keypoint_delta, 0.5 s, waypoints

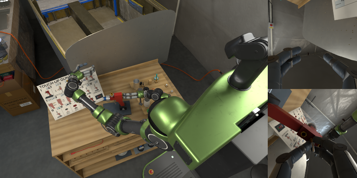R -76 1014 723, -99 -6 -14, 15 -70 -69, 0, tips 0 -9 146, 12 10 147, -12 3 145. L -315 818 835, 55 11 83, -84 4 55, 51, tips 0 34 145, 12 -33 146, -12 -34 146. Base. Camera 2066, -1 79 61, 100 1 0

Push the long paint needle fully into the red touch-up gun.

R500500500498512512503488488t500491500i500507499m500512501 L500500500504500498497500502t500500500i500500500m500500500 B500500500
